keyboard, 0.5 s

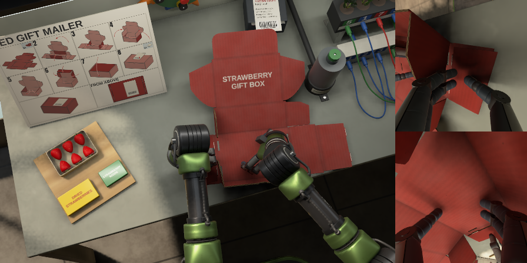R 160 1346 354, -29 95 11, -48 -4 -88, 70, tips 0 -44 146, 12 43 147, -12 43 146. L 15 1340 327, 43 90 6, -89 43 -13, 12, tips 0 14 145, 12 -16 147, -12 -15 147. Base. Camera 2168, 0 95 30, 100 0 0

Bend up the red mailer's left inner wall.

R> z8 index 0 1 -1 L> a25 r7 s5 i1 q1 l6 z20 thumb 0 9 -1 index 0 -5 -1 middle 0 -6 0
